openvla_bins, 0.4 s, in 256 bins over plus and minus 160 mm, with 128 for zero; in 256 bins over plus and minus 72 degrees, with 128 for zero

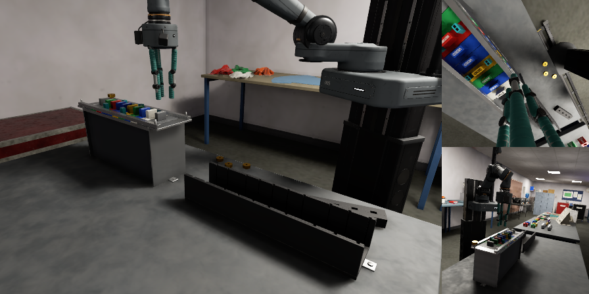R -177 -165 873, -1 93 36, 52 -30 80, 32. Base. Camera 408, 2 -93 -36

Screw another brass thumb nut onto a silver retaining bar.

157 126 134 128 109 121 82 128 128 128
